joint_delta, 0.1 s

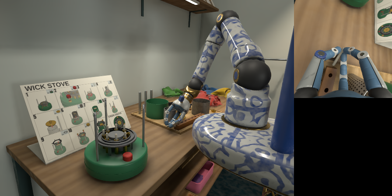R joints 55 45 25 132 50 33 -69, 382 0 46, 19 69 -70, 97 -26 0, 6, tips 0 -14 148, 9 4 147, -7 6 147. Torso joints 574. Base. Camera -51 717 394, 60 -76 -25, -78 -63 1

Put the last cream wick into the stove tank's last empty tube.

R512502505508515484488497t500501499i500500500m501498499 B500500500
